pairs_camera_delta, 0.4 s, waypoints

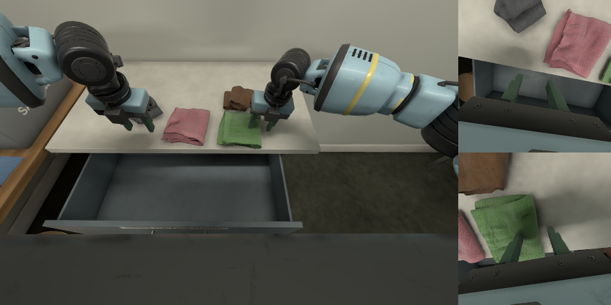R 101 -88 567, -17 46 87, 98 13 13, 51. L -241 -71 467, -6 41 91, 100 7 3, 49. Base. Head 0 58. Camera 1249, 0 -53 -85

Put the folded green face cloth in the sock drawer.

R: position x=+0 y=+4 z=+12 | base forward=+0 left=+0 turn_left=+0.0 | head pan=+0.0 tilt=-0.1
